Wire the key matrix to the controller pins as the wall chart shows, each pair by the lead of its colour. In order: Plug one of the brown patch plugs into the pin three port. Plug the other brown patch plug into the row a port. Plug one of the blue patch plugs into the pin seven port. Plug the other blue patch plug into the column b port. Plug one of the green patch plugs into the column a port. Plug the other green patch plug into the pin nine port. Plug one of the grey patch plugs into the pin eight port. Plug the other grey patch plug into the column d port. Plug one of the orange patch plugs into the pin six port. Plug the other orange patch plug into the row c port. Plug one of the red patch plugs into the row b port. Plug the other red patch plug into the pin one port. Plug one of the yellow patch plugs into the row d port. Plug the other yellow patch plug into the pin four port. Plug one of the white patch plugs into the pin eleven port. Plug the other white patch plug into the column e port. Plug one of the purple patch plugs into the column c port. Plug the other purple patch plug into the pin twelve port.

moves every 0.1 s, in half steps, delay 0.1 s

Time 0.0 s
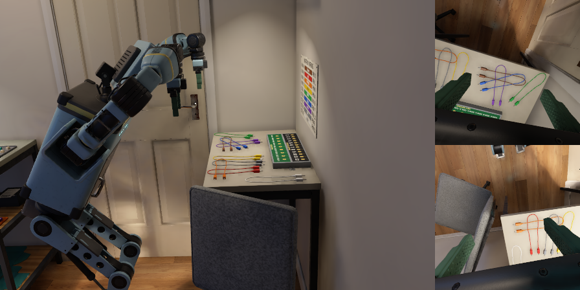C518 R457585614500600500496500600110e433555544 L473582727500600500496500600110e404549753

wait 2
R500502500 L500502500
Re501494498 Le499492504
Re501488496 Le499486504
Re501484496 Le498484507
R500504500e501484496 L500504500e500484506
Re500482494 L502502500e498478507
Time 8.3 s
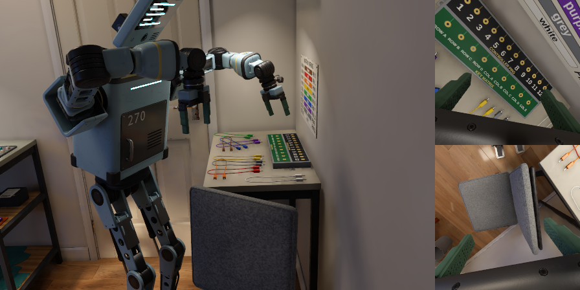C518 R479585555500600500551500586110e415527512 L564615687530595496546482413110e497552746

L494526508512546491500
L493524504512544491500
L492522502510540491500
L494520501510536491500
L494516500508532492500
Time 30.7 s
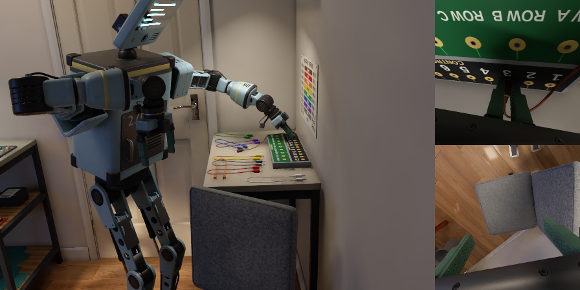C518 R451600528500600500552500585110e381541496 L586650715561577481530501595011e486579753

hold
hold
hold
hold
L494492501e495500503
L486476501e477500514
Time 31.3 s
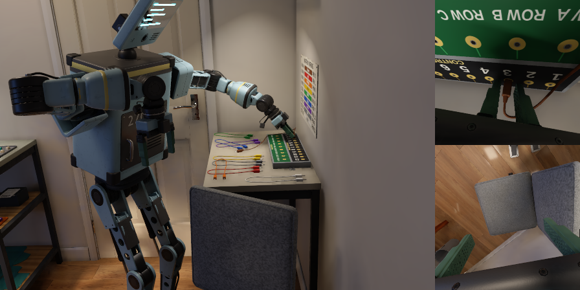C518 R451600528500600500552500585110e381541496 L586650715561577481530501595022e486579753

L474458504499500502500e465518517
L458446506496496516500e453526520
L447430503488492528500e467512515
L431438497483490546500e487498507
L426442486480488559500
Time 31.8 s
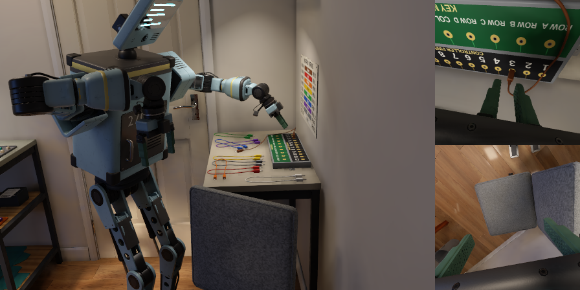C518 R451600528500600500552500585110e381541496 L575636716550584478525511596022e477583757

L422462478482484567500
L425474474487482569500
L425490474491482572500
L425504474496480573500
L425518472500480572500
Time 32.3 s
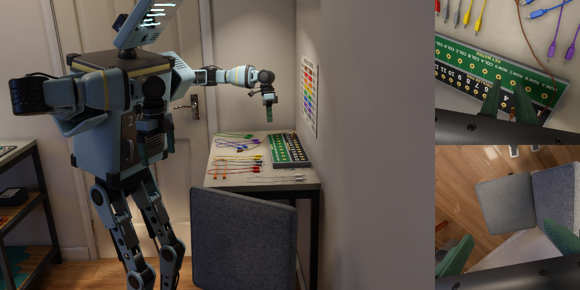C518 R451600528500600500552500585110e381541496 L554628710496595469495531595022e483575756

L427530471504482571500
L427542473509484570500
L432550474512486563500
L438556476512490555500
L448556480511492543500
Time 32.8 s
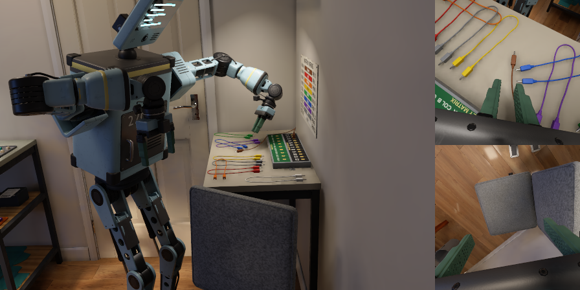C518 R451600528500600500552500585110e381541496 L534639703444577470465511593022e500558744

L459548486507494527500
L473534490503498514500
L488516495
L498504499
hold
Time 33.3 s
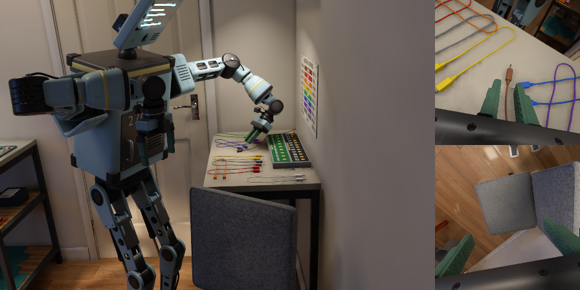C518 R451600528500600500552500586110e381541496 L526648700432567471461500592022e509560733

hold
L484508496501500498500
L466516488503500495500
L457526484502502491500
L457532484502502491500
L473522490503500495500
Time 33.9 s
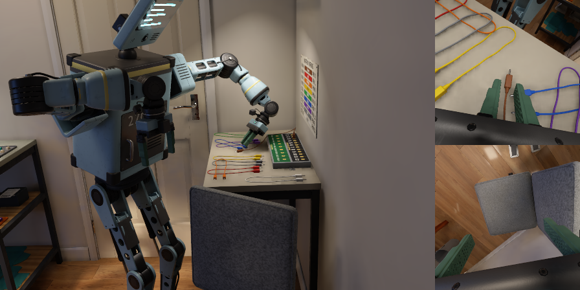C518 R451600528500600500552500585110e381541496 L520651697434570473462500592022e507559737

hold
hold
hold
hold
L500506500
L500510500
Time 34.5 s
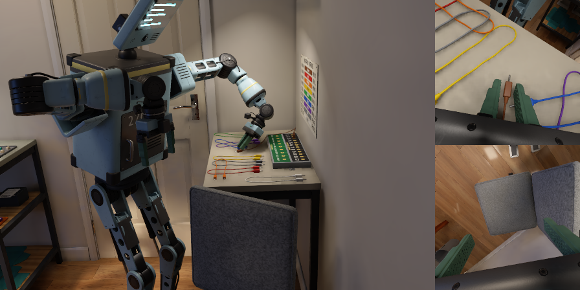C518 R451600528500600500552500585110e381541496 L517654696436572474462500592022e506560738

L500512500
L500512500
L500510500
L500508500
L500508500
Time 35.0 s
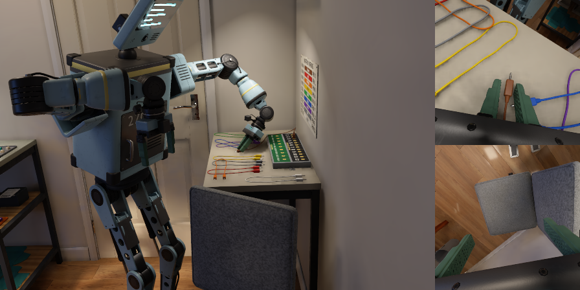C518 R451600528500600500552500585110e381541496 L517657696436572474462500592022e507561736

L500500500
hold
hold
hold
L500500500
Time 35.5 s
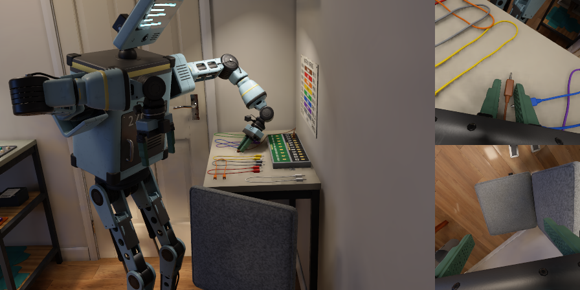C518 R451600528500600500552500586110e381541496 L517657696436572474462500592022e507561736

hold
L500500500500500500478
hold
hold
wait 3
L505480503499500496500
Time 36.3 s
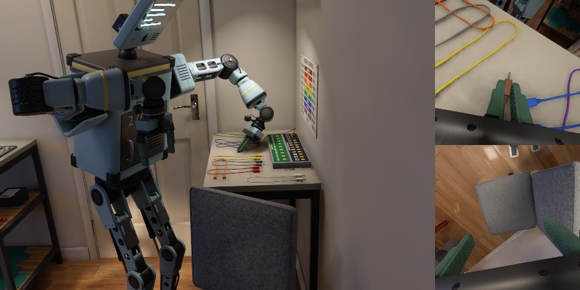C518 R451600528500600500552500585110e381541496 L517657696436572474462500592011e507561736

L510462508499502488500
L521458519499504471500e428522576
L536462528497506457500e399562591
L553466538498506445500e392586577
L568466549500508436500e402584554
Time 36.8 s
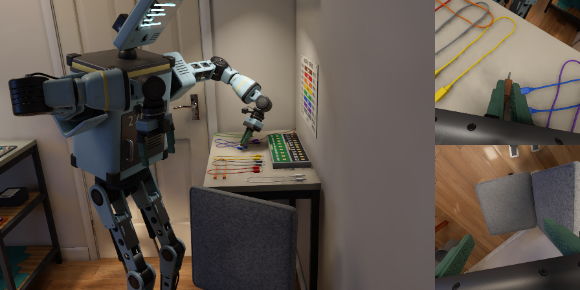C518 R451600528500600500552500586110e381541496 L522649699451583474465509593011e492566751

L577468553503510431500e414566536
L578474557508510432500e430548524
L580474556510512434500
L581478558514512433500
L580484556516512432500
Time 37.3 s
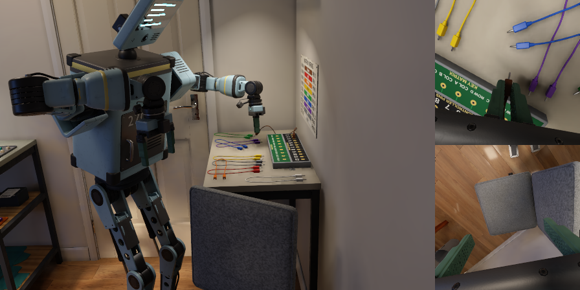C518 R451600528500600500552500585110e381541496 L542640714508598480484521597011e470583760

L579486552518512433500
L573496545521510437500
L565508537521506443500
L550518525518504456500
L532526513513504470500
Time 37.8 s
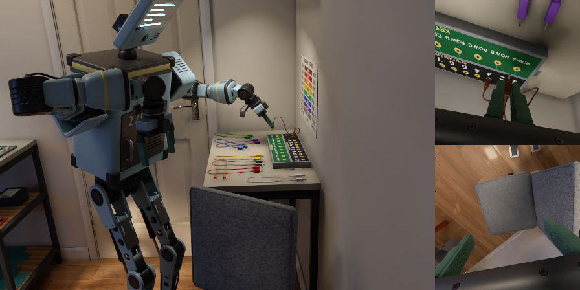C518 R451600528500600500552500585110e381541496 L562638728561579494501506600011e458593760

L517522504506504484500
hold
L500502500500500500500
hold
hold
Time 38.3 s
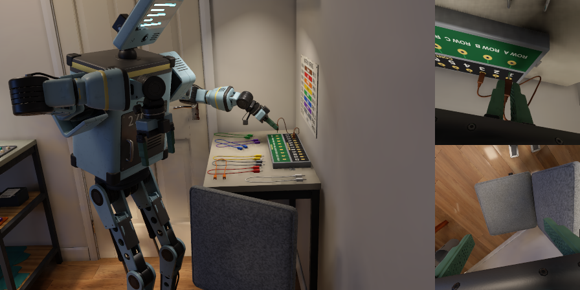C518 R451600528500600500552500586110e381541496 L567642730571570497504500600011e456597759

L498506500
L498514500e500496502
L498518500
L498518500
L500514502
L500512500
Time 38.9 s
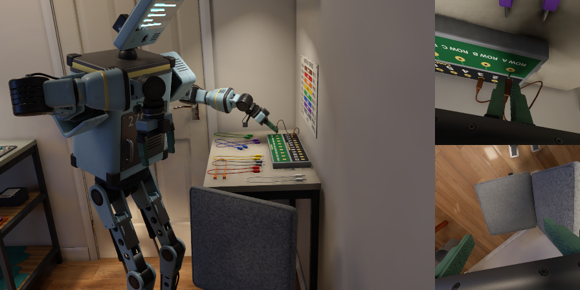C518 R451600528500600500552500586110e381541496 L566645730571570497504500600011e456597759

L500512500
L500512500
L498510500
hold
hold
